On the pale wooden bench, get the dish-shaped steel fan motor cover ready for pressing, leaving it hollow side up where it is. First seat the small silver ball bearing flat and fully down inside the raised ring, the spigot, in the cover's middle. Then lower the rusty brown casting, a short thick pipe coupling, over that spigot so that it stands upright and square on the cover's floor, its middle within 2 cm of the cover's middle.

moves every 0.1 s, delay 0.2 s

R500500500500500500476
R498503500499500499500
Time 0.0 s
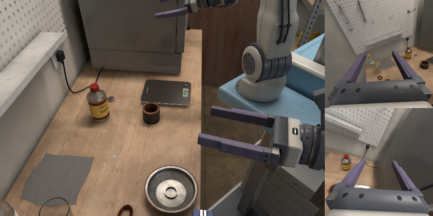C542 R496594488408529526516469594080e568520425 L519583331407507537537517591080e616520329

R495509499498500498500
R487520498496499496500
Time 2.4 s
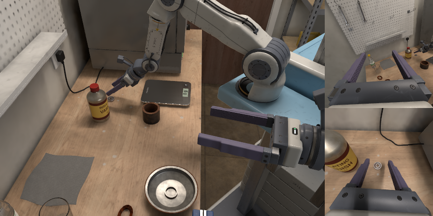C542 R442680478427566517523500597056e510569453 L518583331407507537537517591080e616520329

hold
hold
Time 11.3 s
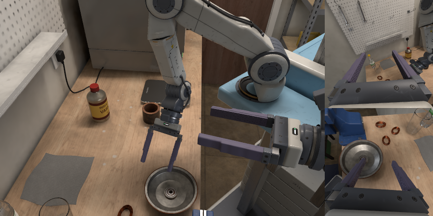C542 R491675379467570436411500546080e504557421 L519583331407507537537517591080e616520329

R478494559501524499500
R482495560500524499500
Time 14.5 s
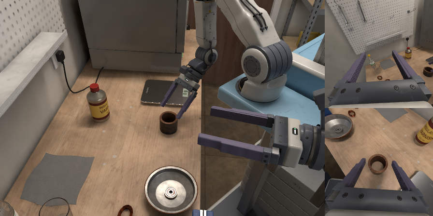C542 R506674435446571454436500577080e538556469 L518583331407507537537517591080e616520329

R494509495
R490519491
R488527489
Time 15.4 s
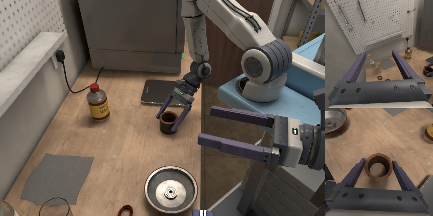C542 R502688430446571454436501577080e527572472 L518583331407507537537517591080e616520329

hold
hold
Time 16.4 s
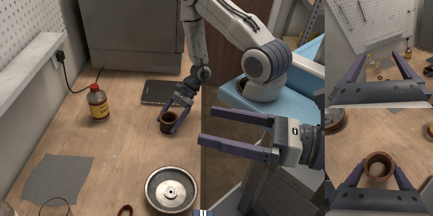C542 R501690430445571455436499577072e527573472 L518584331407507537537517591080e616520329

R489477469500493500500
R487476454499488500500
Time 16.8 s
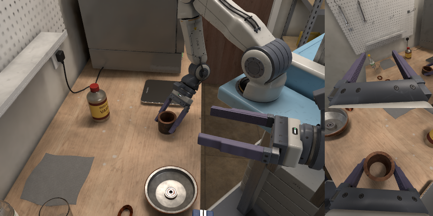C542 R499684423448571452432499573072e520566463 L518583331407507537537517591080e616520329

R492480437500479500500
R496481437500478500500
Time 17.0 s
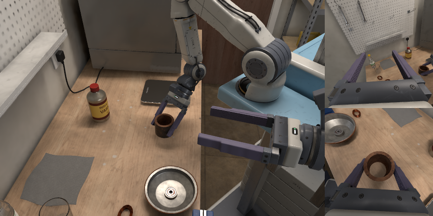C542 R496680413453571447426500567072e514562453 L518583331407507537537517591080e616520329

R501482438500477500500
R506483438499477500500
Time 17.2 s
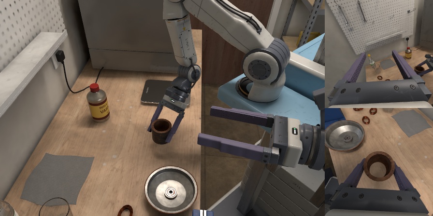C542 R495677402460571442418500557072e510558442 L518583331407507537537517591080e616520329

R511486438499478500500
R515490438499478500500
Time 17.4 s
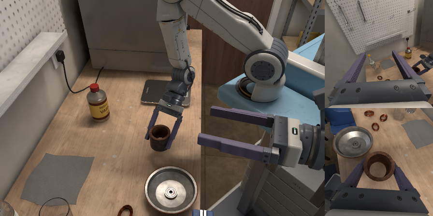C542 R495674391468571437411500545072e508555432 L518583331407507537537517591080e616520329

R518497438500479500500
R518506442500481500500
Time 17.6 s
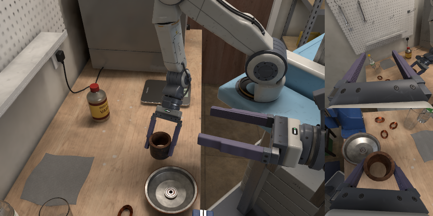C542 R497672381477571433406501533072e506554422 L518583331407507537537517591080e616520329

R518516447500484500500
R514524460499488500500
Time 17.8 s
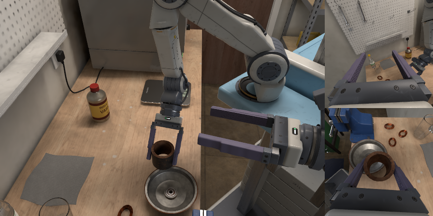C542 R500672370486571431402501520072e505554412 L518583331407507537537517591080e616520329

R510527472
R505524486500497501500
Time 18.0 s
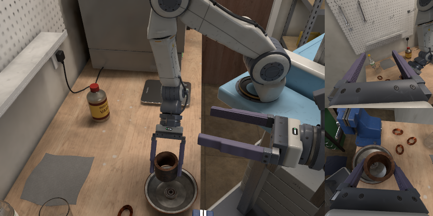C542 R503675360493571430401501511072e502558403 L518583331407507537537517591080e616520329

R502517494
R501509499
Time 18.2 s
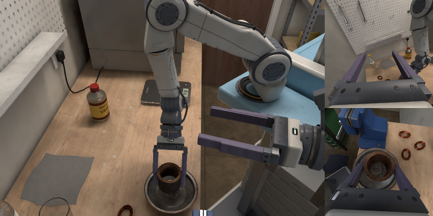C542 R505680356495570429400501507072e500563399 L518584331407507537537517591080e616520329

R500503500500500500500
hold
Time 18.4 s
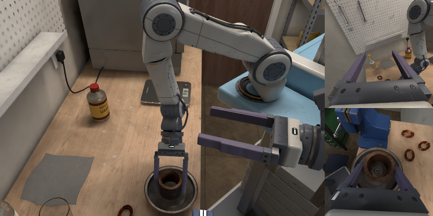C542 R505683355495571429400500507072e499566399 L518583331407507537537517591080e616520329

hold
hold
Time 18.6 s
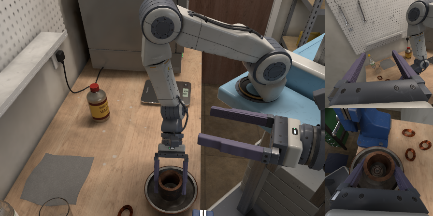C542 R505684355495571429400500507072e499566398 L518583331407507537537517591080e616520329

hold
R501501501
R502503501
R502504501
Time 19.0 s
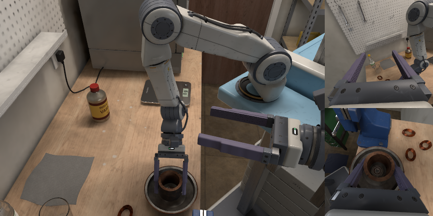C542 R505684355495571429400500507072e499566398 L518583331407507537537517591080e616520329

R501504501
R501504501
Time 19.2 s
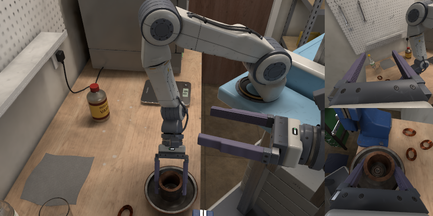C542 R505685355495571429400500507072e498567398 L518584331407507537537517591080e616520329

R501504501
R501504501
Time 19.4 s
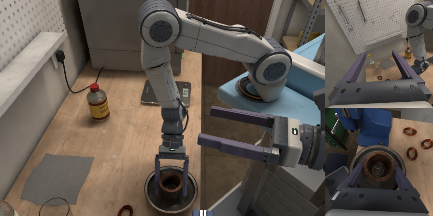C542 R505686355495571429400500507072e498568398 L518583331407507537537517591080e616520329

R500504501
R500505501
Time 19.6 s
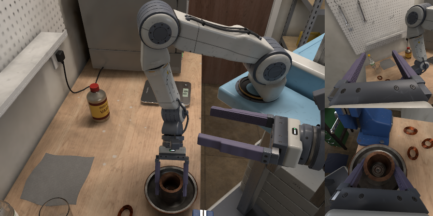C542 R506687355495571429400500507072e497570398 L518584331407507537537517591080e616520329

R500504500
R500503500
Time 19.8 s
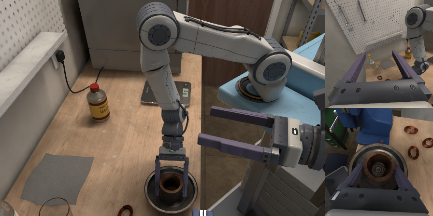C542 R506688355495571429400500507072e497571398 L518583331407507537537517591080e616520329

R500498500
hold
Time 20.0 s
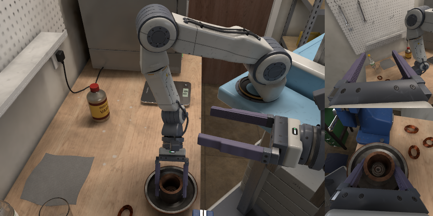C542 R506689355495571429400500507072e496571398 L519583331407507537537517591080e616520329

hold
hold
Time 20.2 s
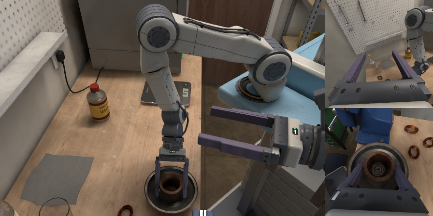C542 R505689355495571429400500507072e497571398 L518584331407507537537517591080e616520329

hold
hold
R501499501500500500510
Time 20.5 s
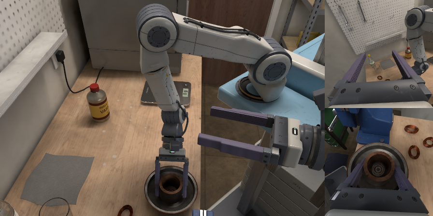C542 R505688355495571429400500507072e497571398 L518584331407507537537517591080e616520329

R500500500
hold
R500501500
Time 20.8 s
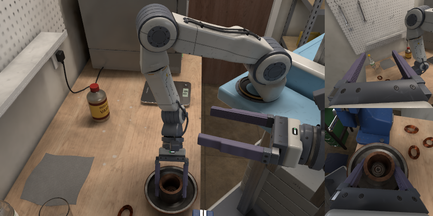C542 R506688355495571429400500507080e497571398 L518583331407507537537517591080e616520329

hold
R501497501
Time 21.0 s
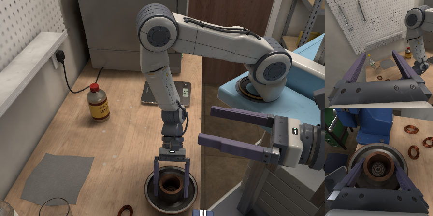C542 R505688355495571429400500507080e497571398 L518583331407507537537517591080e616520329

R501491502
R501480506
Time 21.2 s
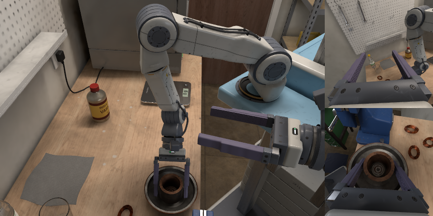C542 R506688355495571429400500507080e497571398 L519584331407507537537517591080e616520329

R501468511
R501459519
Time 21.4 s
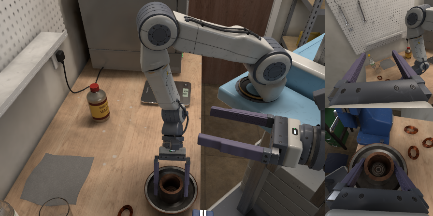C542 R506686356495571429400500507080e498568399 L518584331407507537537517591080e616520329

R501455526
R502458529
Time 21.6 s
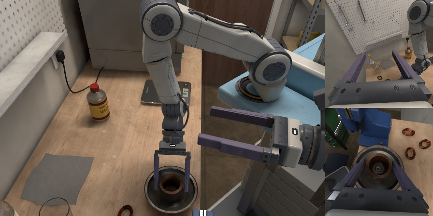C542 R506679358495571429400500507080e501561403 L518584331407507537537517591080e616520329

R502465527
R502474521
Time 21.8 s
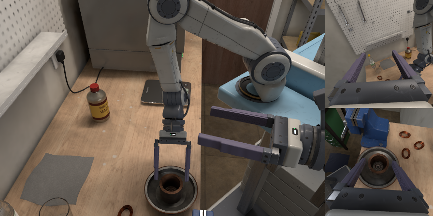C542 R506671364495571429400500507080e506553408 L518583331407507537537517591080e616520329

R501483515
R501490509
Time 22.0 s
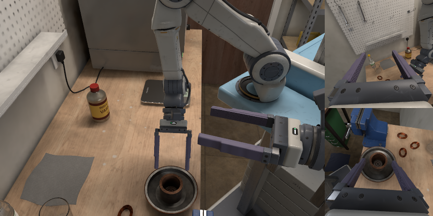C542 R506666368495571429400500507080e510548413 L519583331407507537537517591080e616520329

hold
hold
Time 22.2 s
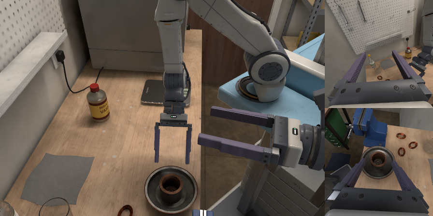C542 R507664370495571429400500507080e512546414 L519583331407507537537517591080e616520329

hold
hold
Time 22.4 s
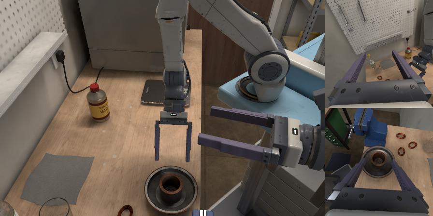C542 R507664370495571429400500507080e512545415 L519583331407507537537517591080e616520329

hold
hold
